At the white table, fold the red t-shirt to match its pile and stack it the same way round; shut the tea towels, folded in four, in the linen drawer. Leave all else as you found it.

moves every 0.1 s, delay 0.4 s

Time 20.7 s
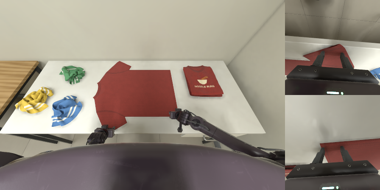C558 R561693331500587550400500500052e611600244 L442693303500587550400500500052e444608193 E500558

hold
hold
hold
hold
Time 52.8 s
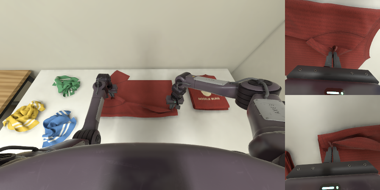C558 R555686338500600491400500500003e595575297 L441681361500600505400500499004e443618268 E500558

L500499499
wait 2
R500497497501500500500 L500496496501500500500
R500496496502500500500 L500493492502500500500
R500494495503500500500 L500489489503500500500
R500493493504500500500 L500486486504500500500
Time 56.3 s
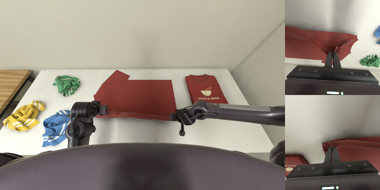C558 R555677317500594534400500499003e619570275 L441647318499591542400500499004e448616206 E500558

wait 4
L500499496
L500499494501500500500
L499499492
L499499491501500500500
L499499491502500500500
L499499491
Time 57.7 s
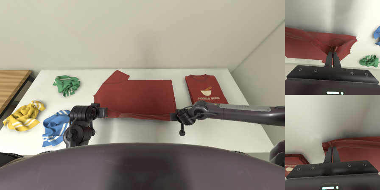C558 R555677317500594534400500499003e619570275 L442647314499590544400500499004e448614201 E500558

hold
hold
R499500500499500500500 L499501502
R499500502498500500500 L499502507499500500500
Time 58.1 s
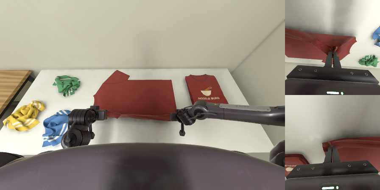C558 R555677317500594534400500499003e619570275 L442647312499589545400500499004e449612198 E500558

R499501504496500500500 L499503512498500500500
R499502505495500500500 L499505515497500500500
R500503506493500499500 L499508518496500500500
R500503507492500500500 L499511520495500500500
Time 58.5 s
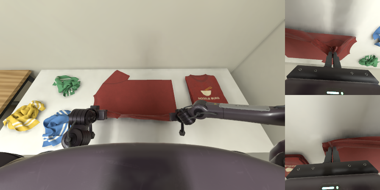C558 R555677317499594533400500499003e618570275 L441647313499589545400500499004e449612198 E500558

R500503507492500500500 L499514519495500500500
R499503507492500500500 L500516518495500499500
R499504506491500499500 L500517517494500499500
R500504505491500499500 L499517517494500500500
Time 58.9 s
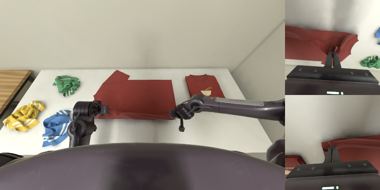C558 R555679320500597524400500499003e616570279 L441650320499592540400499499004e447617207 E500558

R499505505492500500500 L499517518494500500500
R499505505492500500500 L499518517494500500500
R500505506491500500500 L500517517494500500500
R500505506491500500500 L499517517494500500500
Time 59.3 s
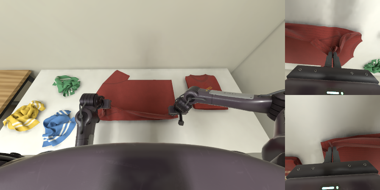C558 R555681323500599511400500499003e611572284 L441658328500595532400500499004e446622220 E500558

R499505506492500500500 L499517517494500500500
R500505505492500499500 L499517517494500500500
R500505505492500499500 L499517517494500500500
R499504506492500500500 L499517517494500500500
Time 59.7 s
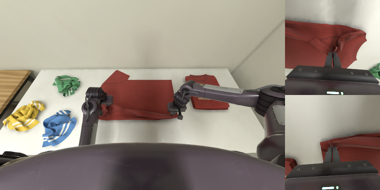C558 R555683326500600498400500499003e606573289 L442666336500598522400500499004e445624233 E500558

R500504506492500500500 L500517517494500500500
R500505505492500500500 L500517517494500500500
R500506505491500500500 L500517517494500500500
R500505505491500500500 L500516518495500500500
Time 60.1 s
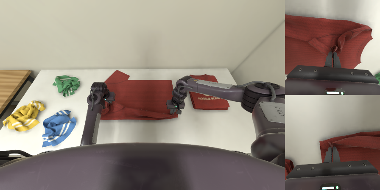C558 R555686328500599485400500499003e599576294 L441674344500599512400500499004e444624245 E500558

R500505505492500499500 L500516518495500500500
R499505505492500499500 L499516516494500500500
R500504503493500500500 L499514514495500500500
R500502502495500500500e455508506 L499511511496500500500
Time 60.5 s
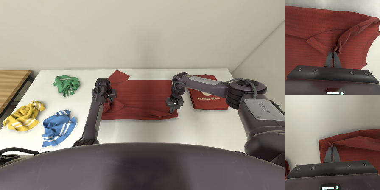C558 R555688331500596472400500499003e588578299 L441682352500600502400500499004e443621258 E500558

R501502500496500499500e453508503 L500508508497500500500
R500500501498500499500e456510499 L500505505
R499499501e473508498 L500502502
R500499499500500500500e488503499 L500499500500500500500
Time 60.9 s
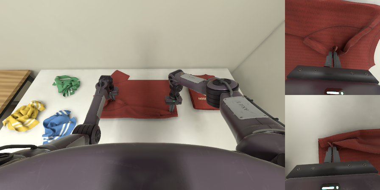C558 R555691333500592461400500499003e573582303 L441689359500600494400500499004e443616272 E500558

Re496501500
hold
R501499496
hold
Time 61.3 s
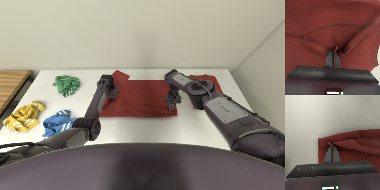C558 R555692335501591458400501499003e557585304 L441692362500600492400500499004e443612279 E500558

hold
L501499498
hold
hold
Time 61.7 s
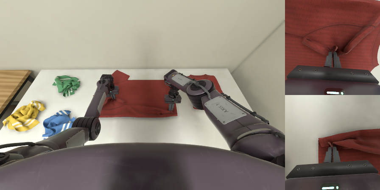C558 R555692335501590457400500499003e557585304 L441691362500600491400500499004e443612279 E500558

hold
R502498498501500500512 L500499500500500500511
R503498499501500500527 L500498502500500500526
R504498500 L500498504
R504497501500500500534 L500497504500500500539
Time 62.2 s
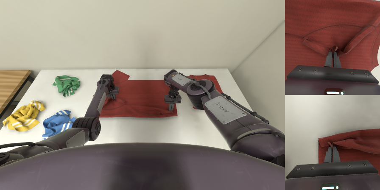C558 R555692335501590457400500499003e557585304 L442691362500600491400500499004e443612279 E500558

R505497502502500500500e501498501 L500496505
R505496502504500500510e516493503 L500497505500500500515
R505497498504500500500e530490503 L500495504
R504494501506500500500e537490501 L501494503
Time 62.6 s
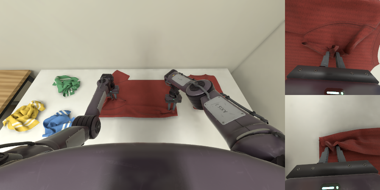C558 R556691337500591458400500499032e556585304 L441691363500600491400500499028e443611280 E500558

R502492504507500500500 L501494503502500500500
R500492504506500500500 L500495502504500500500
R498494503507500501500 L499496503506500500500
R499493505509500501500 L499494506507500500500
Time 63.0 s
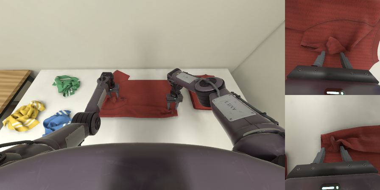C558 R558691338501593462400500499049e564582304 L441690366500600491400500499050e443608283 E500558

R500491508511500500500 L500491508509500500500
R500490511513500500500 L501490508511500500500
R500490511514500500500 L500489508512500500500
R500489511515500500500 L500489507512500500500
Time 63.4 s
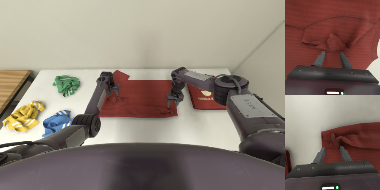C558 R558688341500596473400500499049e578578303 L441688368500600498400500499050e443610281 E500558

R500489512515500500500 L499489506511500500500
R500489512514500501500 L499489506511500500500
R500488512514500501500 L499489506512500500500
R501488513514500500500 L500488505512500500500
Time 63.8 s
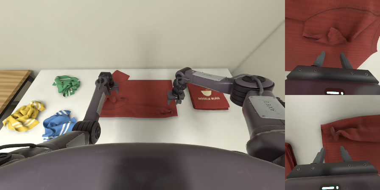C558 R558684346500600493400500499049e590574300 L441684372500599514400500499050e442614275 E500558

R501488512514500500500 L500488505511500500500
R501488511515500500500 L499488504511500500500
R501488511515500500500 L499487503512500500500
R501488511514500500500 L500487502511500500500
